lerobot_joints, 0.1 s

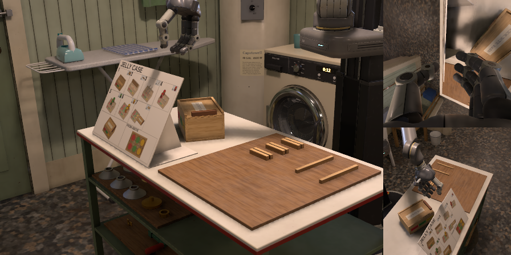R joints -55 51 -77 99 55 71 100, 712 71 347, 40 13 -91, -86 -28 -42, 34, tips 0 -30 176, 30 28 178, 0 28 178, -30 28 178. Torso joints 836. Base. Camera 1110 1615 610, -27 -91 -33, -95 29 -4
{"j1.pos": -54.9, "j2.pos": 51.4, "j3.pos": -76.9, "j4.pos": 98.6, "j5.pos": 54.8, "j6.pos": 70.8, "j7.pos": 99.9, "grip.pos": 23, "thumb_x.pos": 0.0, "thumb_y.pos": -29.8, "thumb_z.pos": 175.5, "index_x.pos": 30.3, "index_y.pos": 28.2, "index_z.pos": 178.2, "middle_x.pos": 0.0, "middle_y.pos": 27.8, "middle_z.pos": 177.9, "ring_x.pos": -30.3, "ring_y.pos": 27.8, "ring_z.pos": 177.6, "t1.pos": 835.5, "forward.pos": 0.0, "left.pos": 0.0, "turn_left.pos": 0.0}

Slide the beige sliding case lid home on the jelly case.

{"j1.pos": -54.6, "j2.pos": 51.4, "j3.pos": -76.8, "j4.pos": 98.2, "j5.pos": 54.4, "j6.pos": 71.2, "j7.pos": 100.0, "grip.pos": 22, "thumb_x.pos": 0.0, "thumb_y.pos": -29.6, "thumb_z.pos": 175.4, "index_x.pos": 30.3, "index_y.pos": 27.7, "index_z.pos": 178.1, "middle_x.pos": 0.0, "middle_y.pos": 27.9, "middle_z.pos": 177.9, "ring_x.pos": -30.3, "ring_y.pos": 27.9, "ring_z.pos": 177.6, "t1.pos": 835.5, "forward.pos": 0.1, "left.pos": 0.0, "turn_left.pos": 0.0}
